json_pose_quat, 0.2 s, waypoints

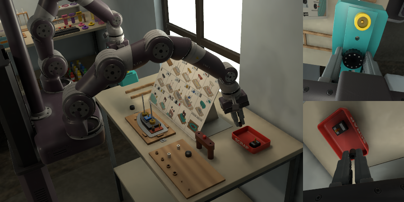R 609 -343 924, 24 -8 -97, -91 33 -25, 12. L 359 189 1041, 0 0 -100, -100 0 0, 42. Base. Camera -113 -1151 1664, 36 79 -51, 88 -46 -10
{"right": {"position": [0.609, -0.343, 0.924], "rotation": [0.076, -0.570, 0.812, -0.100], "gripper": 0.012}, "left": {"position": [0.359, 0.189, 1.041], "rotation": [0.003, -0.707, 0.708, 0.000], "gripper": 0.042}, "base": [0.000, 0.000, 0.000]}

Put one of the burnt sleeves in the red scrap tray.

{"right": {"position": [0.639, -0.359, 0.900], "rotation": [0.069, -0.678, 0.721, -0.127], "gripper": 0.000}, "left": {"position": [0.359, 0.189, 1.042], "gripper": 0.031}}
